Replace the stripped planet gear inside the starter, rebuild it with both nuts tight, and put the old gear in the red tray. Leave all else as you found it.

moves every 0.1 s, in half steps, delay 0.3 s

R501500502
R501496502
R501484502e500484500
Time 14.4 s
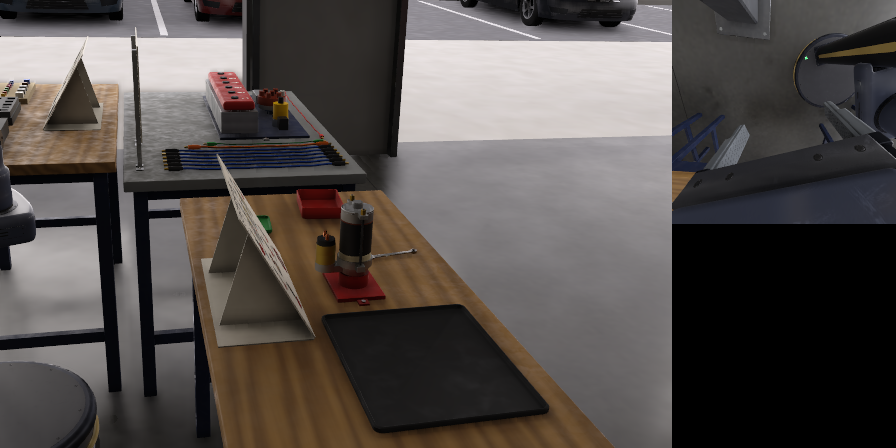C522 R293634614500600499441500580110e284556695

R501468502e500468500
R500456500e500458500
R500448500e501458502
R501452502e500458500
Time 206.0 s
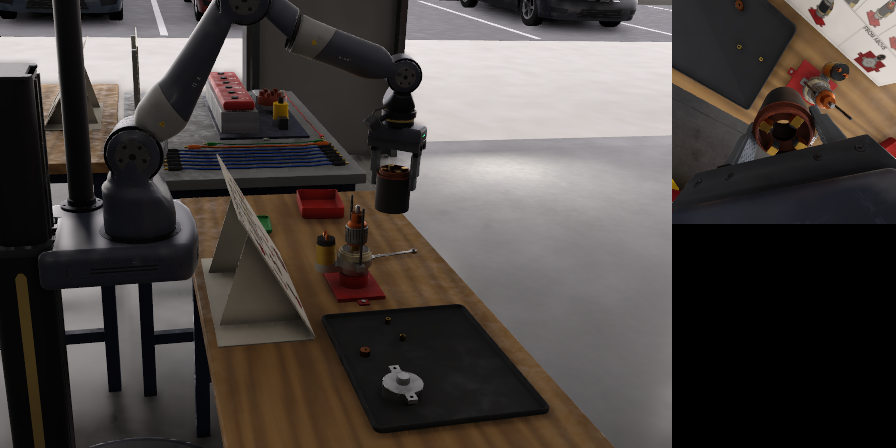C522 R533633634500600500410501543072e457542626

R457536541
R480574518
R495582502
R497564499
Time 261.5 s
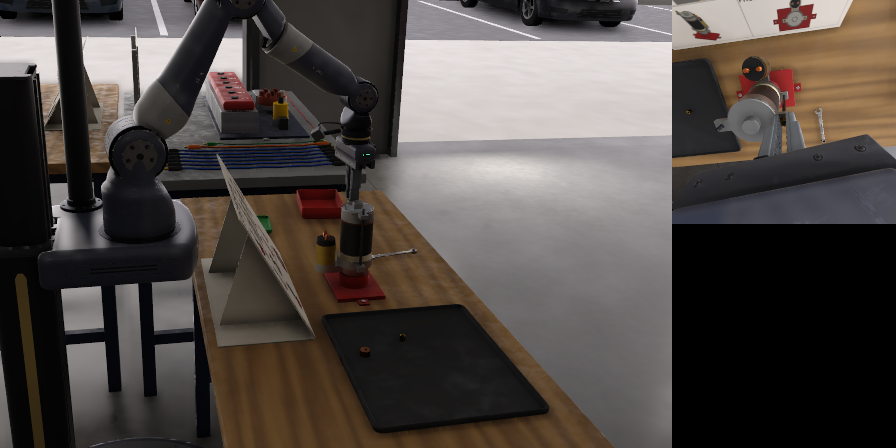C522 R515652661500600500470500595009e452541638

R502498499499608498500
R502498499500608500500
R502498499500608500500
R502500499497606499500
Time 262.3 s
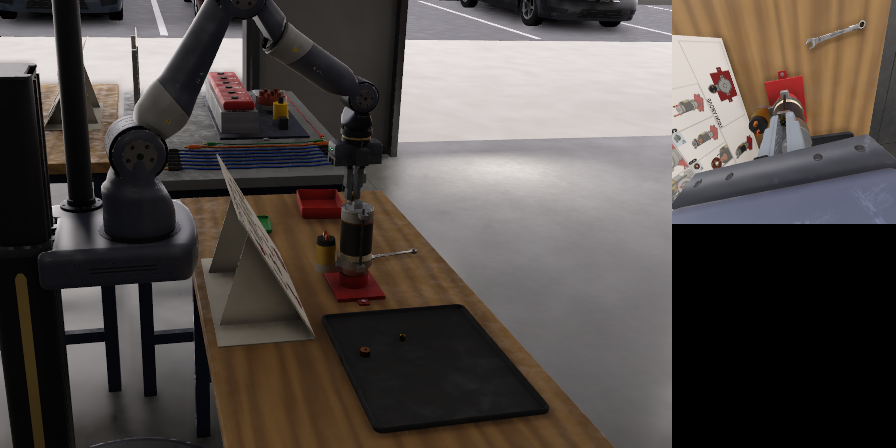C522 R515652661500600499596501526009e453541639

R501498497500582500500
R501498497499542498500
R501498497499512498511
hold
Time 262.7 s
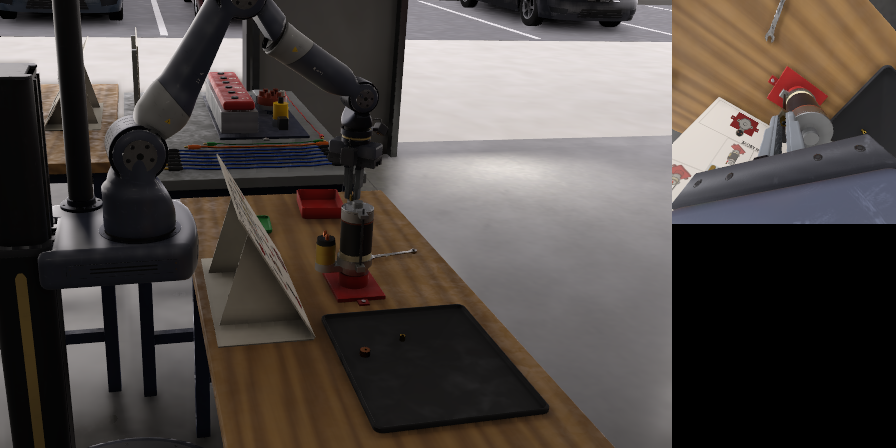C522 R515652661499600500587501450009e453541638

R499498498500498500500
R497500499
hold
hold
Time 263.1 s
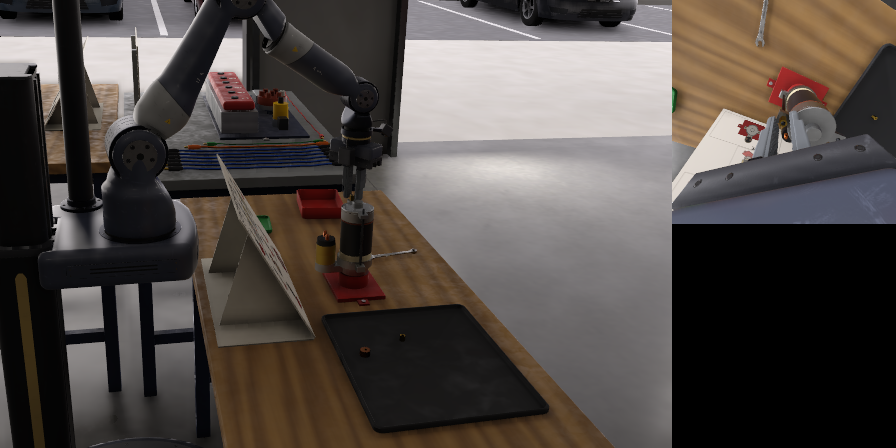C522 R515652661500600500581500441020e453541638

hold
R499470498500498500500
R501442493500490500500
R511444465500466500500
R522466436500442500500
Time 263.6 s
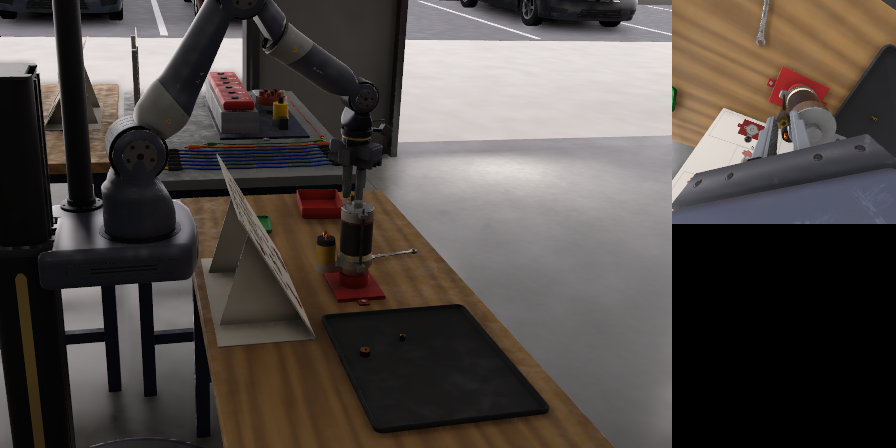C522 R515652661500600500582500442020e453541638

R532490414502432499500
R535510406502430499500
R533522402500430500500
R531526407500430500500
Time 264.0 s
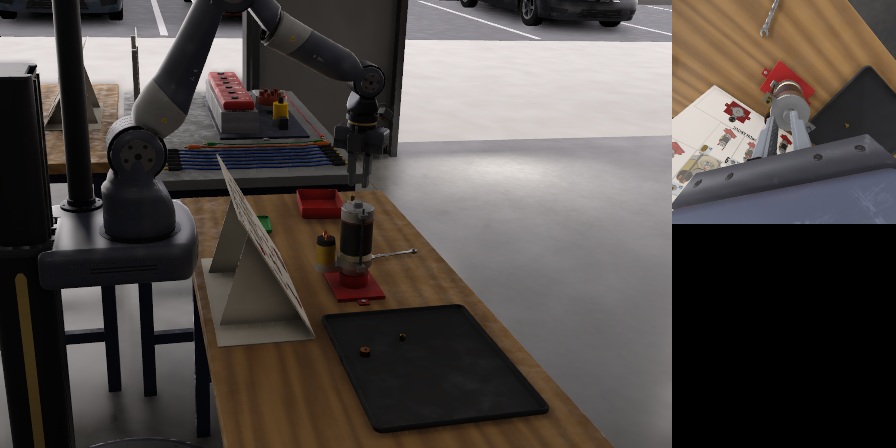C522 R518642652500600500595500469020e449538634

R530542414500430500500
R528558420499430498500
R525568428499432498500
R524572430500430500500
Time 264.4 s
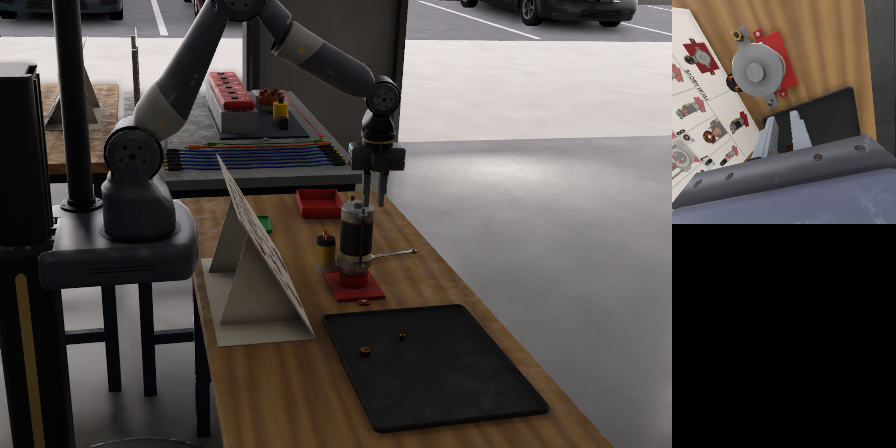C522 R526647631500600500598500522020e455540626

R523572433500430500500
R523572433499430498500
R522570431499430498500
R524572430500430500500
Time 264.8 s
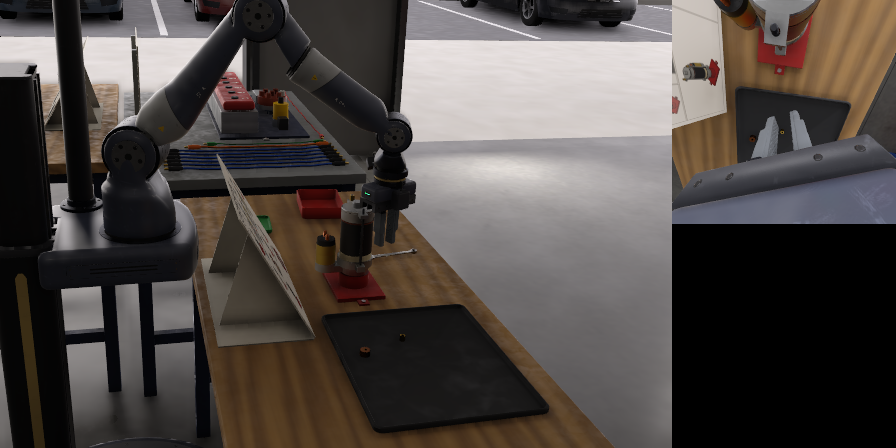C522 R531662615499600500573500568020e465548619

R524572432502432499500
R523570433501432497500
R518560442499440498500
R515548454499452498500
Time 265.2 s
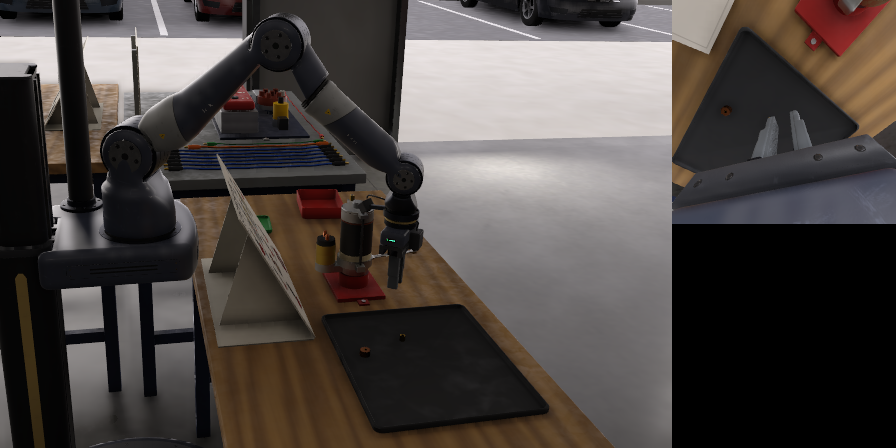C522 R537679600499600500529500596020e475560611

R508526474499474498500
hold
hold
R496498502500500500500
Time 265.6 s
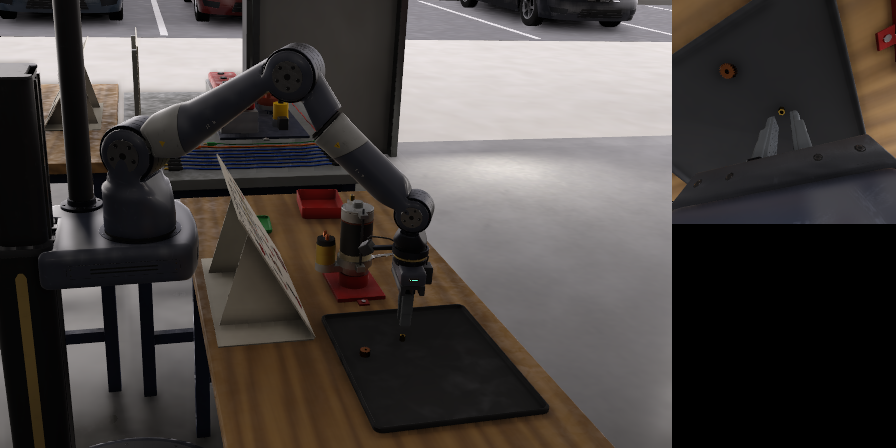C522 R541691589500600500489500599020e482572603

R498498501
hold
R498500501
R498518501
R498536501
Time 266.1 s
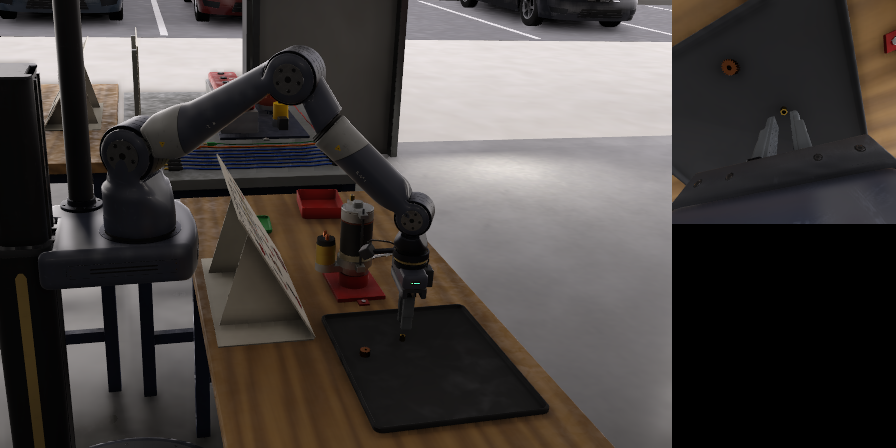C522 R541691589500600500488500599020e483573602

R497536499
R497526499
R498512501
hold
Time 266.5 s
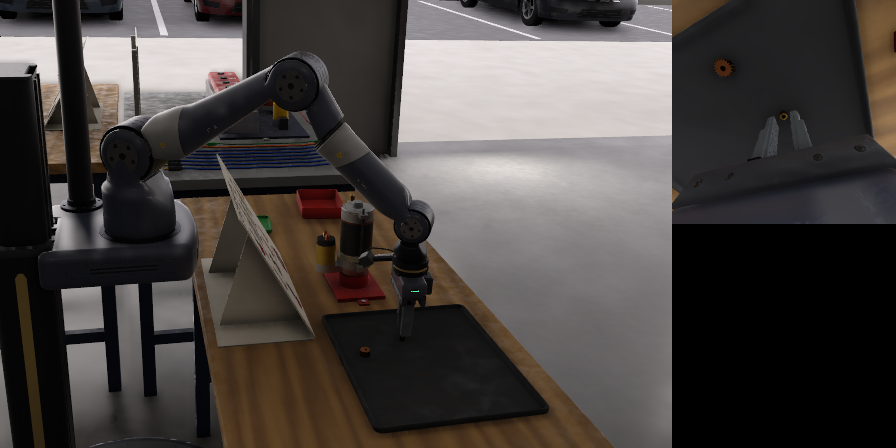C522 R541695589500600500488500599020e484576602

hold
R497498499500500500480
hold
hold
hold
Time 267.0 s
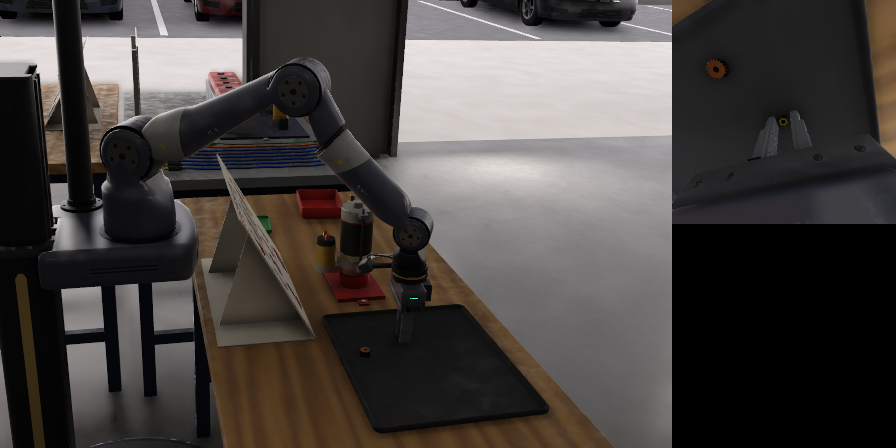C522 R541699589500600500488500599020e485578602

hold
hold
hold
R500498500
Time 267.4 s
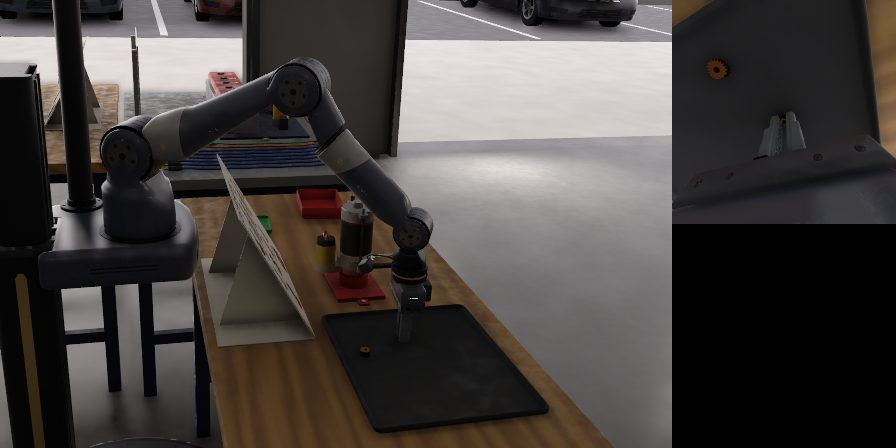C522 R541699589500600500488500599009e485578602

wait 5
R496498502
hold
hold
hold
R499472503500482500500
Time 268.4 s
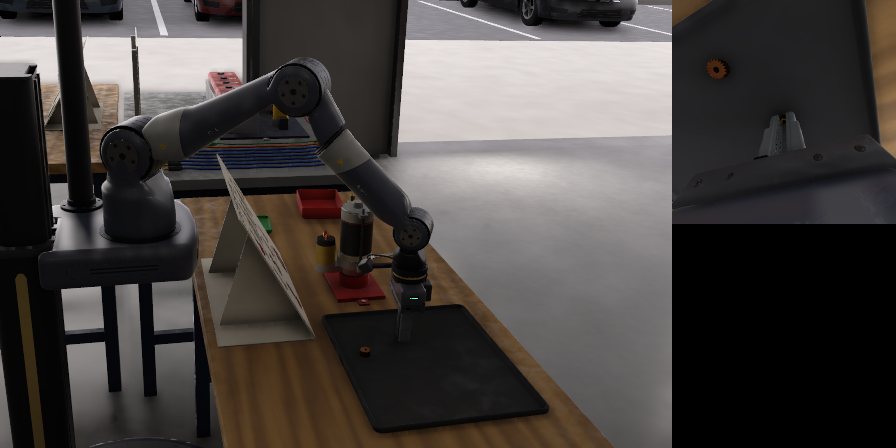C522 R541699589500600500488500599009e485578602

R496446506499460498500
R488434518500440500500
R483434531500424500500
R482440543502418499500
R478442549502416499500
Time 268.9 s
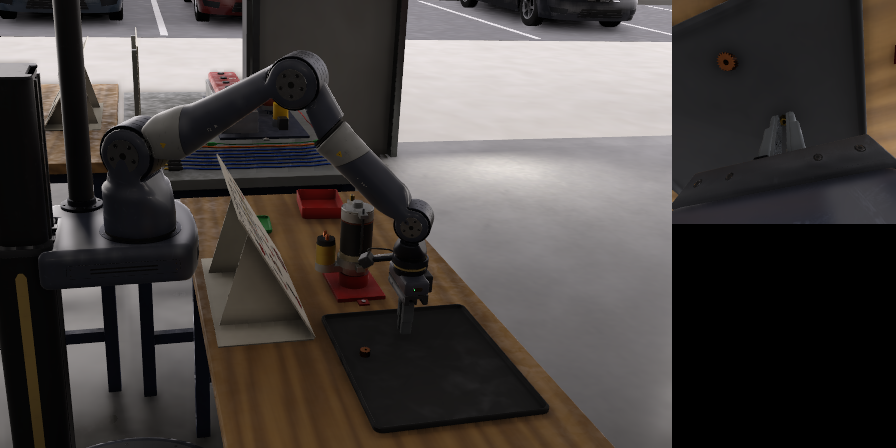C522 R541693589500600500474500597009e483574603

R476444550501416502500
R476444550500416500500
R478446549500416500500
R477444547500418500500
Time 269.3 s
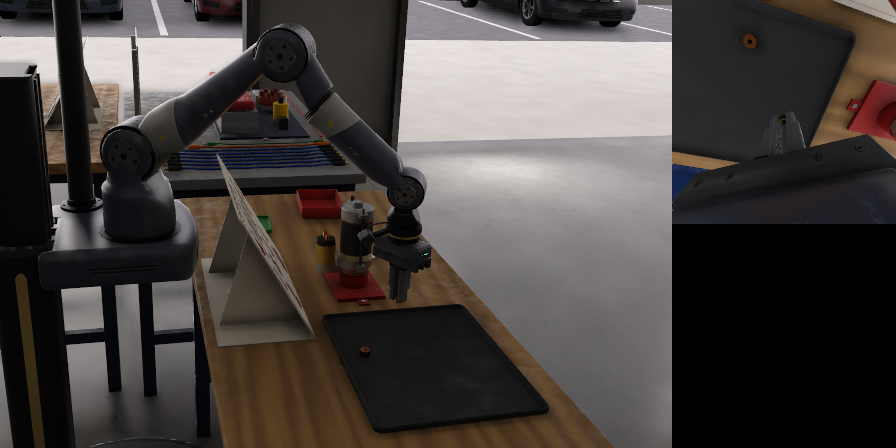C522 R537680598501600500424500565009e477563608

R478444549501416502500
R478446549503416501500
R477446547502418499500
R477444547500418500500
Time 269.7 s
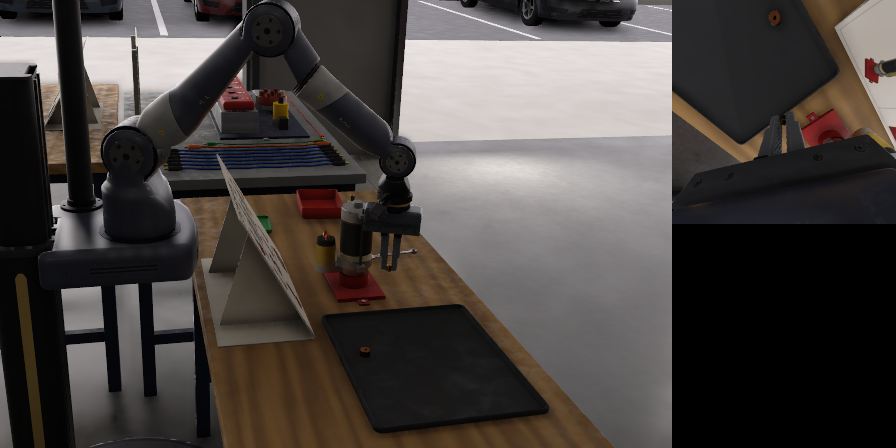C522 R532668609500600500400500507009e470553615

R478444549500416500500
R478448549502416499500
R475452553503418501500
R473460558501418502500
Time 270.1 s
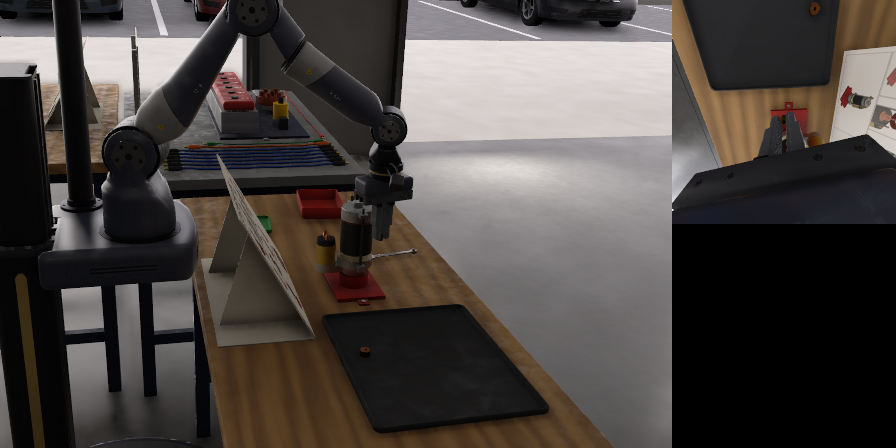C522 R528656620500600500416500446009e462545620

R475474557500422500500
R477486552500434500500
R485494531502462499500
R493498510502486499500
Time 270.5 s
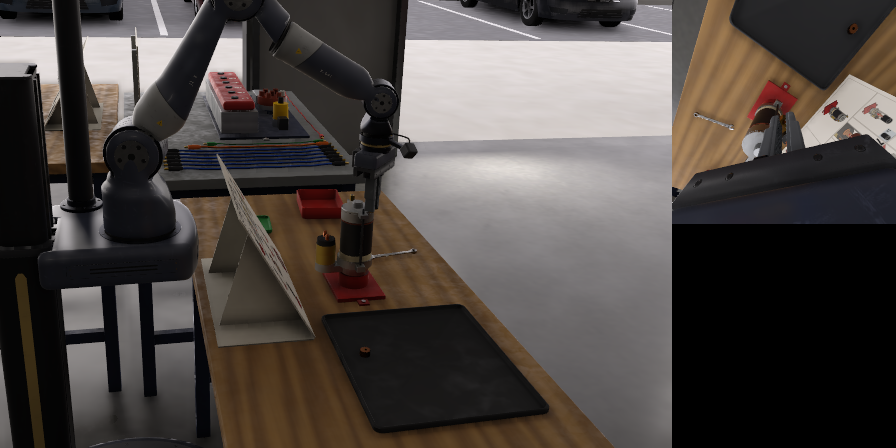C522 R523646632500600500464500407009e454540625

hold
R499498498
hold
hold
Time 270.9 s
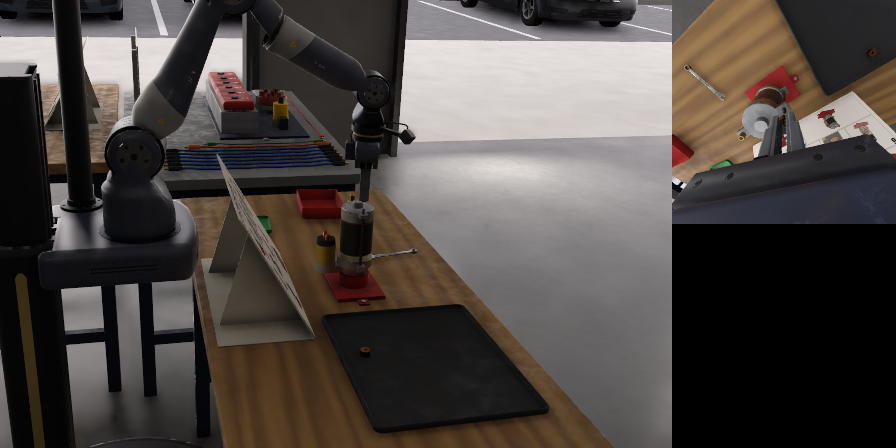C522 R520644639500600500495500400009e451538628

R499502498
R499506498
R499508498
R499508498
R499510498
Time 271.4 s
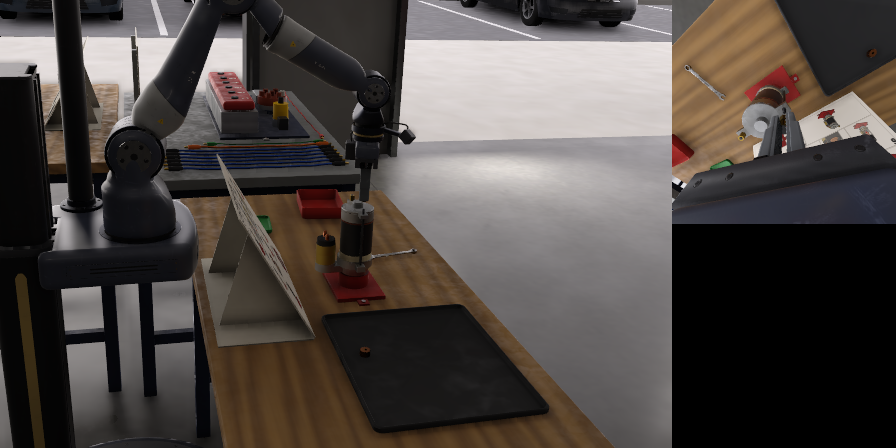C522 R520644639500600500495500400009e451538628

R497510499
R498508501
R498508501
R499510498
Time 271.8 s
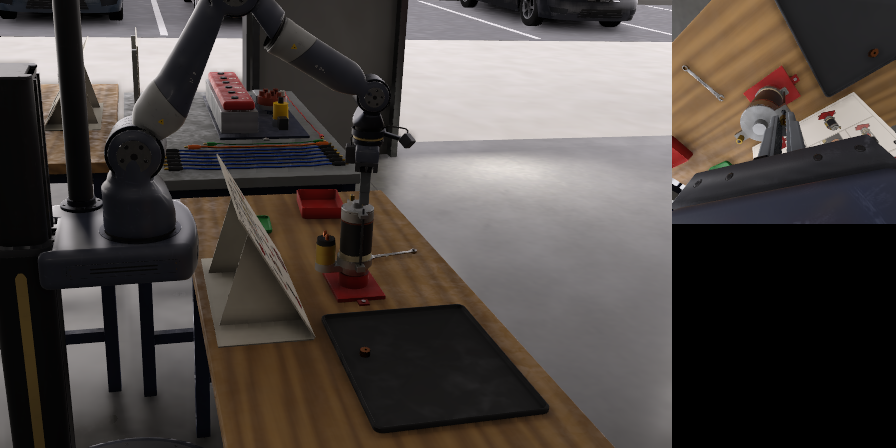C522 R520647639500600500495500400009e452539628

R499510498
R499510498
R497508499
R497506499
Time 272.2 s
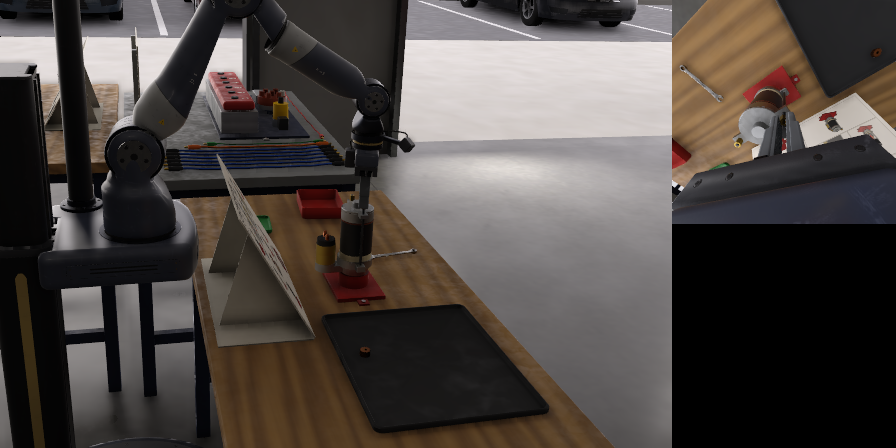C522 R520649639500600500495500400009e453540628

hold
hold
R500500500500544500500
R500500500498590501500
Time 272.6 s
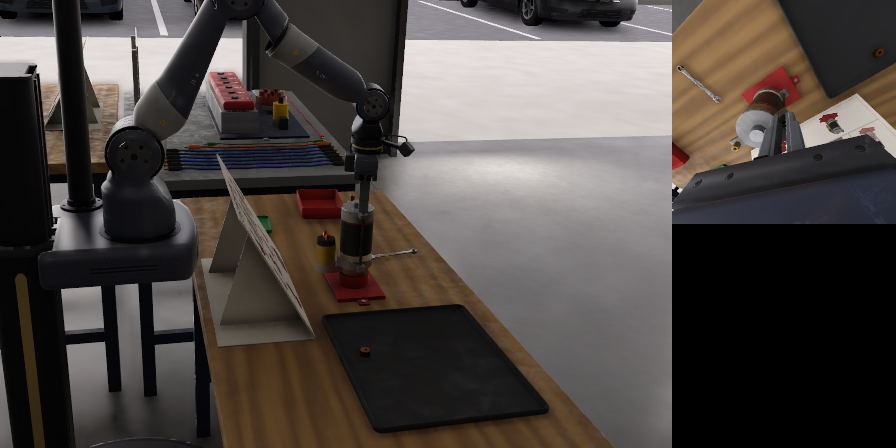C522 R520651639500600500495500400009e454540628

R500500500498604501500
R499500498500606500500
R497500499500606500500
R497500499500606500500
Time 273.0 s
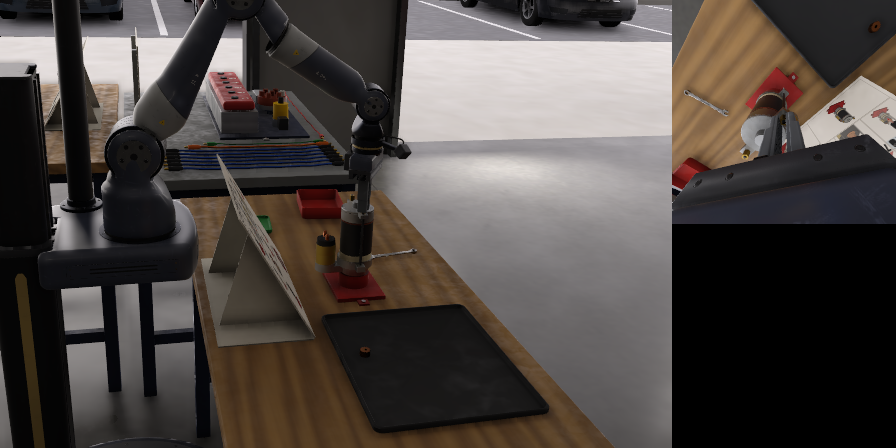C522 R520651639500600500462500407009e454540629

R497500499498608501500
R497500499498606501500
R497500499500606500500
R497500499500606500500
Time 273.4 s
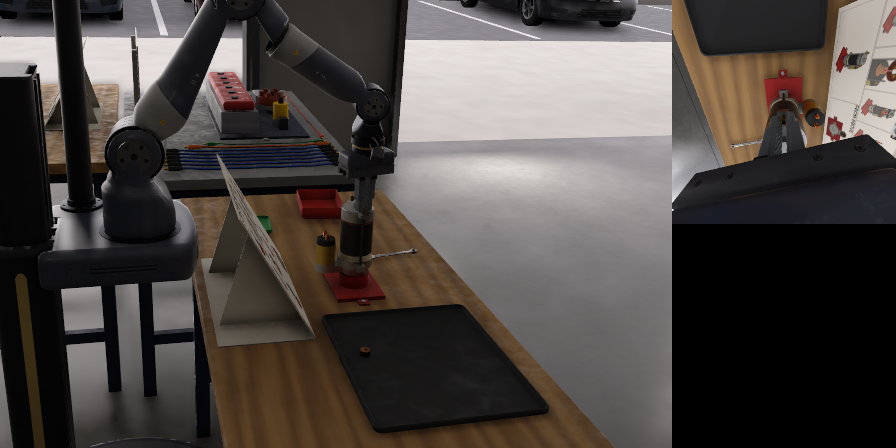C522 R520651639500600500407500463009e454540628

R497500499501606502500
R497500499501606502500
R497500499498606501500
R496500500498608501500
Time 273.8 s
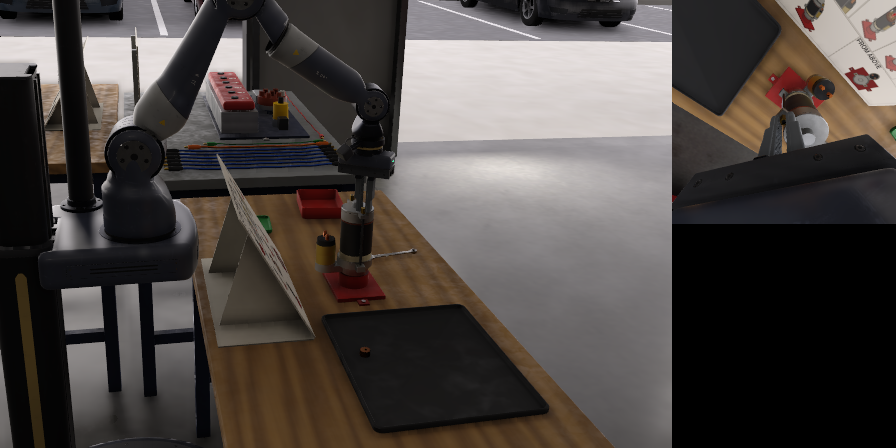C522 R520651639501600500409501541009e454540629

R496500500500608500500
R496500500500606500500
R496500500501606502500
R496500500501606502500
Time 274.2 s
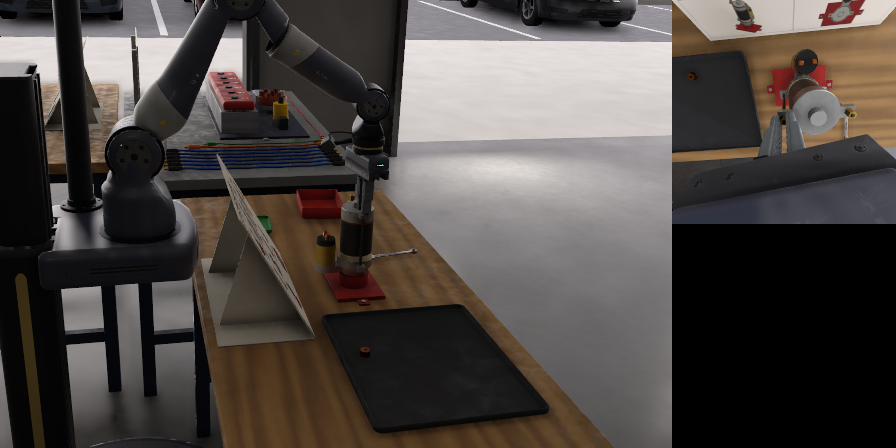C522 R520651639501600500466501594009e454540629

R496500500500608500500
R496500500500606500500
R496500500500606500500
R496500502501608502500
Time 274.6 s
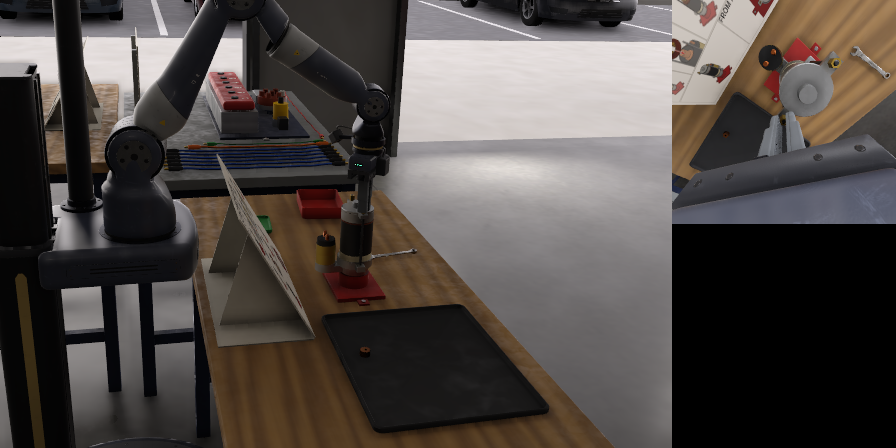C522 R520651639500600500544500590009e454540629

R496500502501608502500
R496500502500604500500
R496500502500606500500
R496500502500600500500
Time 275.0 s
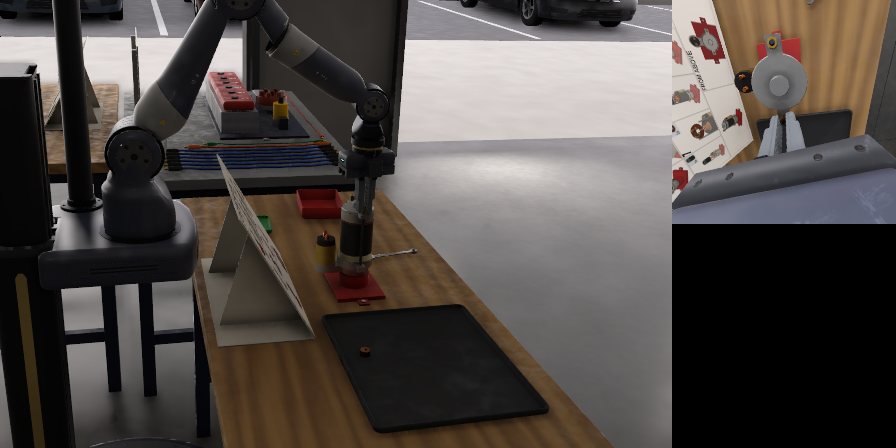C522 R520651639501600500592500539009e454540629

R496500502500562500500
R496500502500522500500
hold
hold
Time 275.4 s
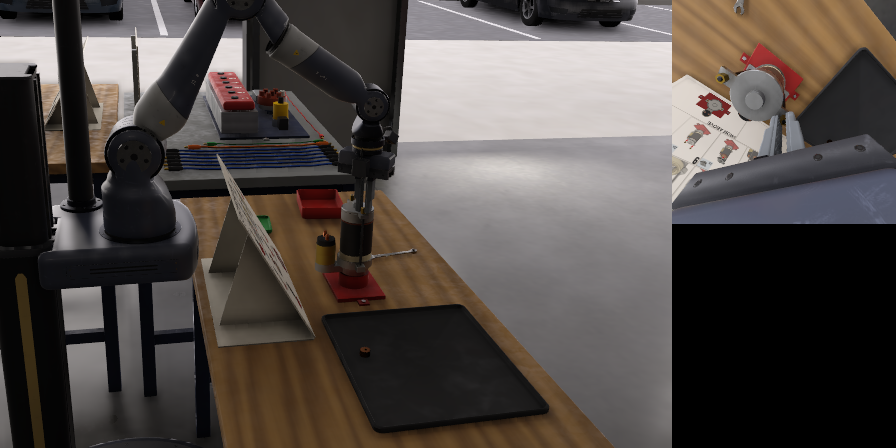C522 R520651639500600500589500454009e454540629

R497498499500500500500
hold
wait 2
R497498499500500500500
hold
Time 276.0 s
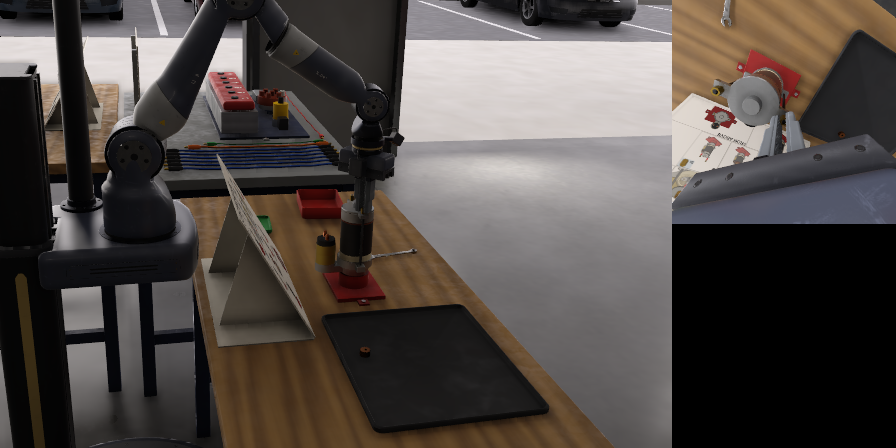C522 R520651639501600500583499445009e454540629

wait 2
R497498499500500500510
R497498499500500500508
hold
R500500500501470502500
R500500500501426502500
R498500501500400500500
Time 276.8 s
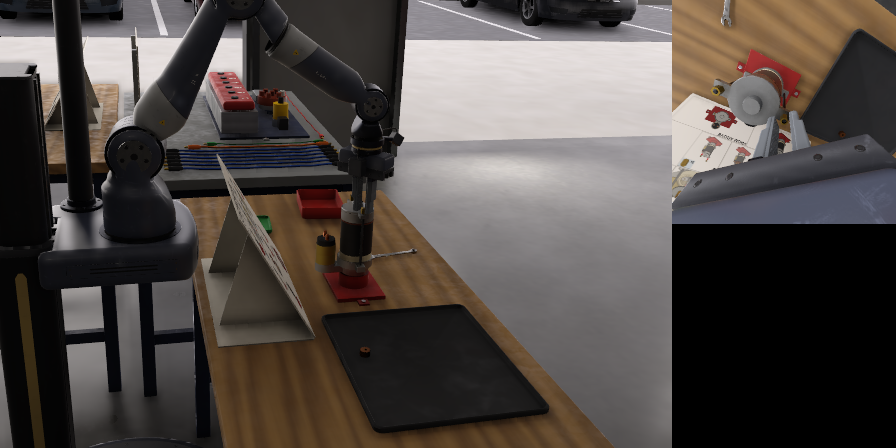C522 R520651639501600500583499444017e454540629

R498500501502394499500
R497500499502394499500
R499500498500394500500
R499498498500394500500
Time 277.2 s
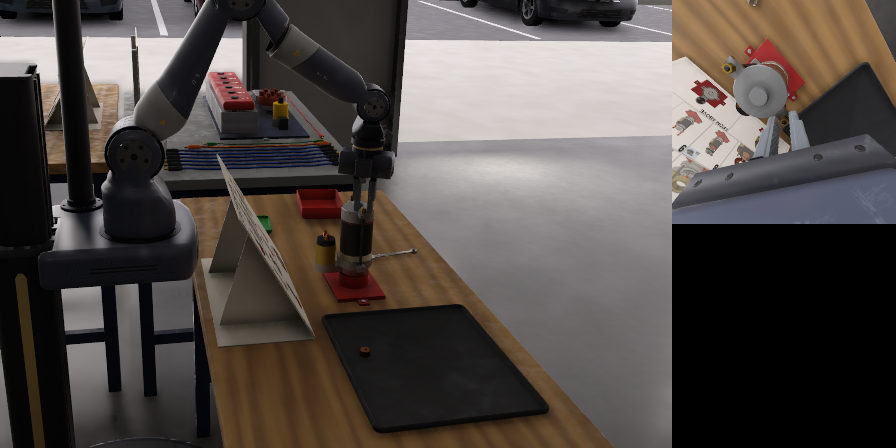C522 R520651639500600499599500488017e454540629

R499498498502394499500
R497498499502394499500
R497498499500392500500
R500500500500394500500
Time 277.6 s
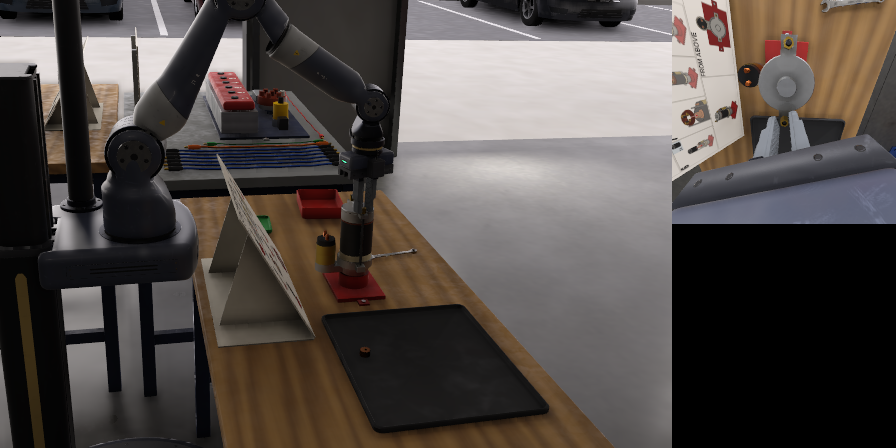C522 R520651639500600500577500563017e454540629

R500500500500396500500
R499498498500394500500
R497498499502394499500
R497498499502392499500
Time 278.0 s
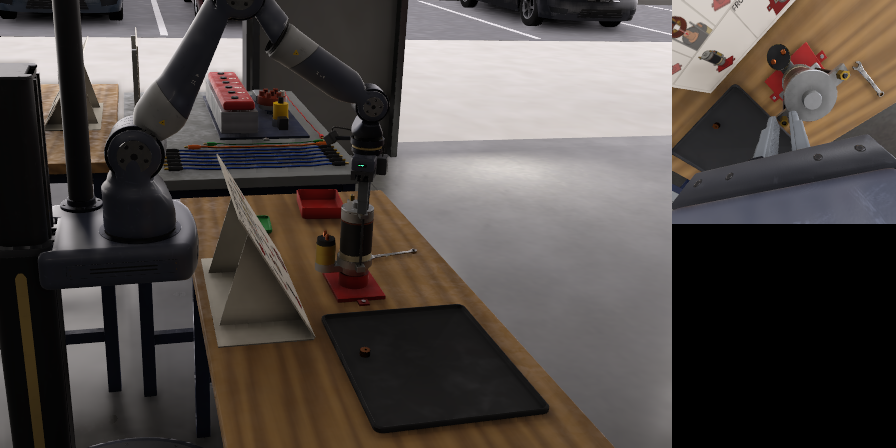C522 R520651639500600500508500600017e454540629

R499500498500394500500
R499500498500392500500
R498500501500394500500
R497498499500394500500
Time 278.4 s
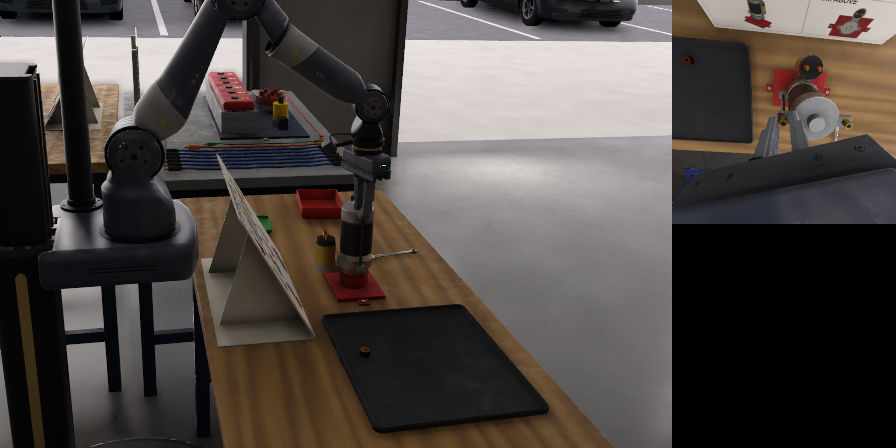C522 R520651639500600500434500575017e454540628

R499498498500392500500
R499498498502394499500
R497500499502394499500
R497500499500392500500
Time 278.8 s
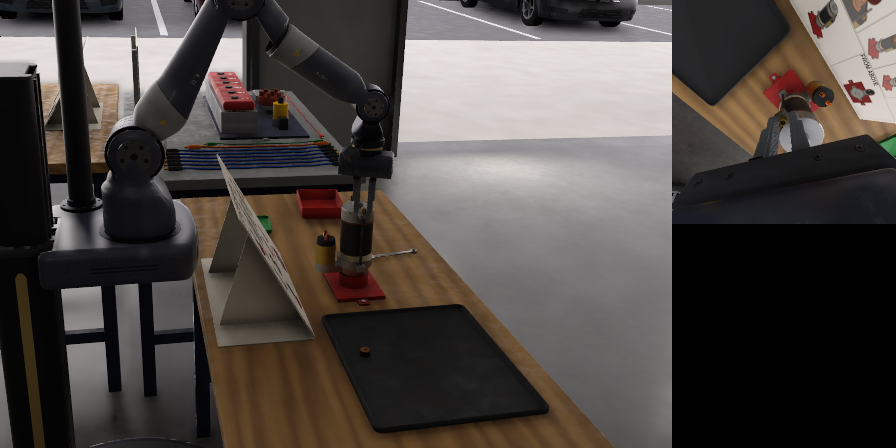C522 R520651639500600500400500505017e454540629

R499498498500394500500
R500498500502392499500
R497498499502394499500
R497500499500422500500
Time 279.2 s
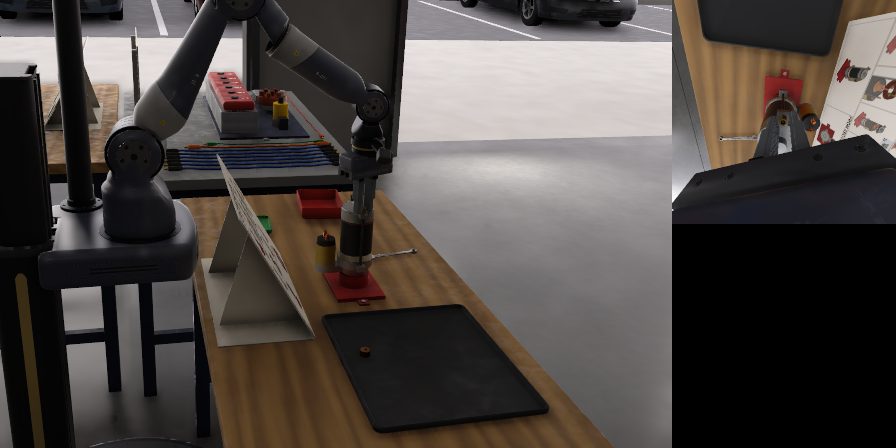C522 R520651639500600500427500431017e454540629

R499500498500466500500
hold
hold
R497498499500500500483
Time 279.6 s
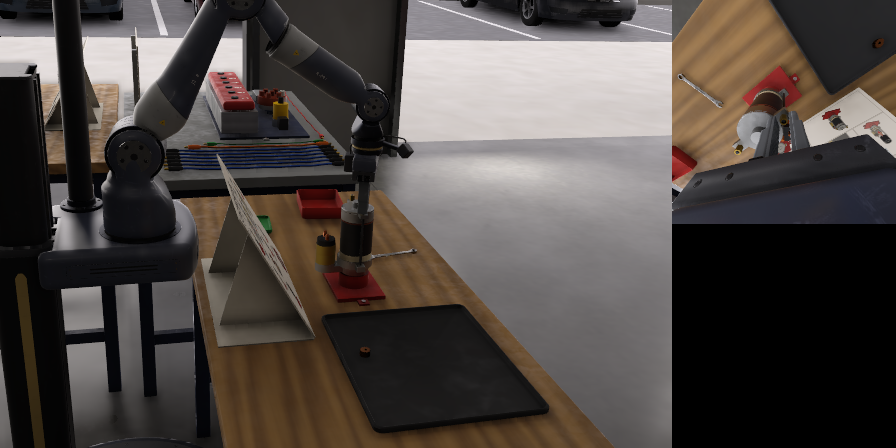C522 R520651639500600500491500400017e454540629

hold
hold
hold
R500498500500502500500
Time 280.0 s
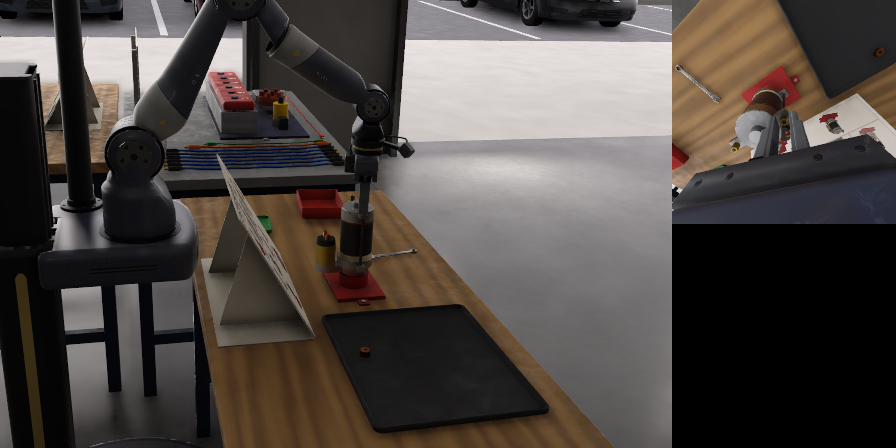C522 R520651639500600500495500400013e454540629

R500500500500528500500
R500500500500570500500
R500500500500598500500
R499500498500608500500
